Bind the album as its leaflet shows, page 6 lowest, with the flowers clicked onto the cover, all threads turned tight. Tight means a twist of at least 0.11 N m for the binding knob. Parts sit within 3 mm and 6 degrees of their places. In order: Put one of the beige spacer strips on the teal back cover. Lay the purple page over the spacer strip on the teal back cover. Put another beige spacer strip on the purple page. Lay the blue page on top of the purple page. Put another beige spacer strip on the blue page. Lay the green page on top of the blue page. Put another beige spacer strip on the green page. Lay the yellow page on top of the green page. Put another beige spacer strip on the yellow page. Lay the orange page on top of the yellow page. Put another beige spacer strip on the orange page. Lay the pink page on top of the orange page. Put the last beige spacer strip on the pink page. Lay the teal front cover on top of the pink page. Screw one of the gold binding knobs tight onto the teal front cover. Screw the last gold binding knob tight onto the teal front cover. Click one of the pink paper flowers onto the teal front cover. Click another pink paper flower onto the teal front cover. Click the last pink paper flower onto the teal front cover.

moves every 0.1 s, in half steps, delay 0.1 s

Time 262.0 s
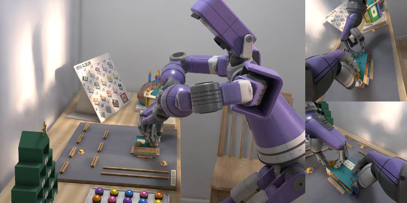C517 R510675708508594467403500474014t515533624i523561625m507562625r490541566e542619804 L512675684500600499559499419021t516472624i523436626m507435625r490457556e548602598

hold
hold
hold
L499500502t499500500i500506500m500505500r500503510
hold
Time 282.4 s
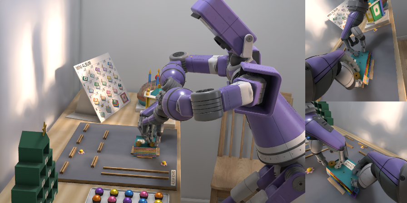C517 R510675708508594467403500474014t515533624i523561625m506562625r490541566e542618804 L512676684500600499563499422022t515472624i523434626m507435625r490460566e550609596

Rm501503502 L498500501500498500500
hold
hold
L500498500t500501500i500504500m500502500
L500498500499502502500i500506500m500505500
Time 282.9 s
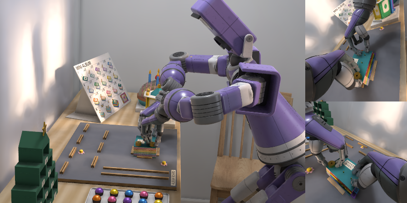C517 R510675708508594467403500474013t515533624i523561625m507561625r490541566e542618804 L512675684500600500568500427023t515473624i523435626m507435625r490460566e550610596

L498498499499504502500i500506500
L498500499500504500500i500506499m500505500
Rm500504502 L501500498501506498500i500501499m500505500
L501502498501514498500m500503500
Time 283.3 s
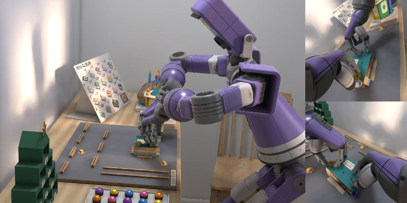C517 R510675708508594467403500474013t515533624i523561625m507561625r490541566e542618804 L511675685499600500566500425019t515474624i524440626m507440625r490460566e550610596

Rm499504502 L502502499500536500500t500495499i499504499m500502499e499482502
L502502499498560499500t501489498i499508498m499504497r500500497
L501502498498570499500t501486496i499510497m499506496
L501502498500574500500t501488497r500500497
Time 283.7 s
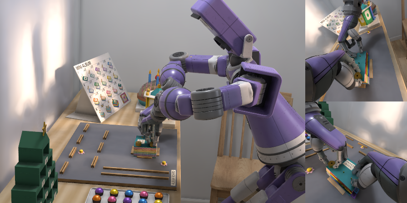C517 R510675708508594467403500474013t515533624i523561625m506561626r490541566e542618804 L512675684500600499540499408016t515471624i524439626m506440625r490460564e549606596

L500500500500578500500i498510497r500500497e479520515
L500500500501580498500m500506498r500500497e470538525
L501500498501594498500r500500497
L501500498500606500500r500499497
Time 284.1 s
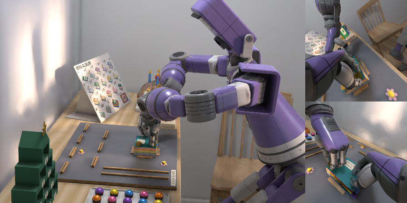C517 R510675708508594467403499474014t515533624i523561625m506561626r490541566e542618804 L512675684500600500482500402015t515470624i524439626m506441625r490460561e545610600

Rm500504501 L501502498500616500500
L501502498498618499500e436504584
L501500498498618499500r500499498
L501500498498618499500t502491498m500505498e449488588
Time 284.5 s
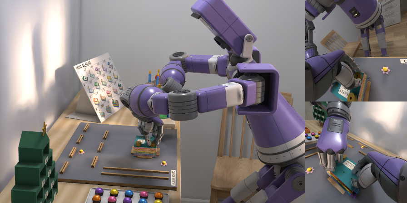C517 R510675708508594467403500474014t515533624i523561625m506562625r490541566e542618804 L512675684499600501414500449015t514470624i524439626m506441625r490459558e532614614

Rm500503502 L499502498498616501500t502490497e459482582
L499500498498618501500t502493498i499508497m500503498r500499499
L498500499498618501500t502492498e475478568
Rm501502502 L498502499498614499500t502490497m500504498r500499499e481454561
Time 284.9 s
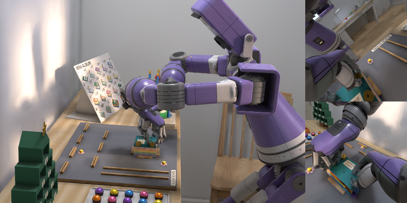C517 R510675708508594467403500474014t515533624i523561625m506562625r490541566e542618804 L512675684500600500405499532016t515472624i524440626m506441625r490458556e523612632

L496500499498578499500t502488497i498509497
L498500499500528500500m500505499
Li498510497
L498500499
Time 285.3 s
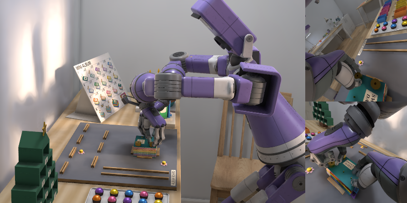C517 R510675708508594467403500474013t515533624i523561625m507561625r490541566e542618804 L512675684500600500430500571015t515471624i524440625m506441625r490457555e521606640

Lt501490497i498508497m500504498
Rm499503501 Lt501496499i499503499m500502499
L498500499500492500500t500501500i500499500m500499500e500496500
L498500499500456500500t500501500m500499500e504498486
L500502500502414501500t500501500i500498500m500498500
